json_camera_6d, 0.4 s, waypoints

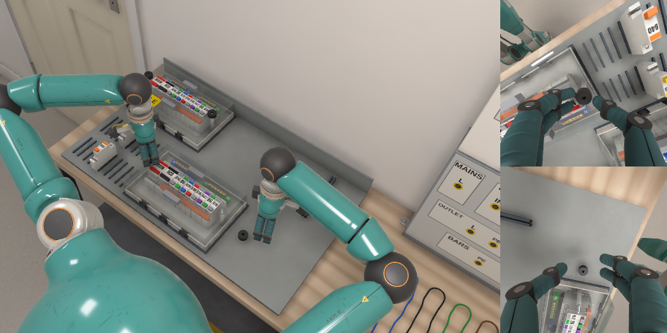R 43 139 1152, -5 61 79, -33 74 -59, 47, tips 0 -33 145, 12 32 147, -12 32 146. L -268 -33 1268, -6 60 80, -36 -76 54, 26, tips 0 22 145, 12 -20 146, -12 -22 147. Base. Camera 1126, 6 -59 -80
{"right": {"position": [0.043, 0.139, 1.152], "rotation": [0.942, 0.294, -0.163, -0.332, 0.739, -0.586], "gripper": 0.047, "thumb": [0.000, -0.033, 0.145], "index": [0.012, 0.032, 0.147], "middle": [-0.012, 0.032, 0.146]}, "left": {"position": [-0.268, -0.033, 1.268], "rotation": [-0.930, 0.259, -0.259, -0.362, -0.758, 0.542], "gripper": 0.026, "thumb": [0.000, 0.022, 0.145], "index": [0.012, -0.020, 0.146], "middle": [-0.012, -0.022, 0.147]}, "base": [0.000, 0.000, 0.000]}

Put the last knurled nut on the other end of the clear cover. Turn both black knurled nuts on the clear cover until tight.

{"right": {"position": [-0.014, 0.153, 1.211], "rotation": [0.990, 0.137, -0.034, -0.130, 0.789, -0.600], "gripper": 0.048, "thumb": [0.000, -0.033, 0.145], "index": [0.012, 0.032, 0.147], "middle": [-0.012, 0.032, 0.146]}, "left": {"position": [-0.268, -0.035, 1.264], "rotation": [-0.930, 0.259, -0.260, -0.363, -0.757, 0.543], "gripper": 0.029, "thumb": [0.000, 0.023, 0.145], "index": [0.012, -0.022, 0.146], "middle": [-0.012, -0.023, 0.147]}, "base": [0.000, 0.000, 0.000]}
